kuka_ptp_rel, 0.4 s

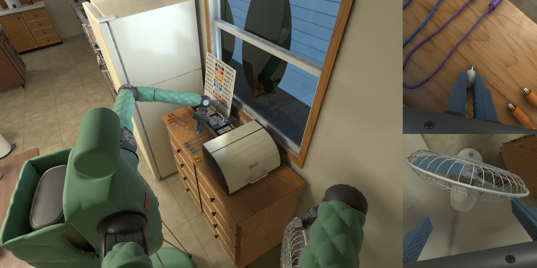R joints -18 125 26 117 122 -78 38, 621 -394 429, 0 0 -100, 0 100 0, 110. L joints 23 83 -42 98 106 -92 50, 523 638 18, -40 -34 -85, -65 76 0, 10. Torso joints 733. Base. Camera 280 -584 1142, 15 72 -68, 95 -29 -9

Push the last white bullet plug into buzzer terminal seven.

R: PTP_REL {A1 0.10, A2 -0.11, A3 -0.06, A4 0.07, A5 -0.05, A6 -0.02, A7 0.00}
L: PTP_REL {A1 0.16, A2 3.39, A3 0.89, A4 3.79, A5 -0.45, A6 2.66, A7 0.31}
L: GRIP(0.5)
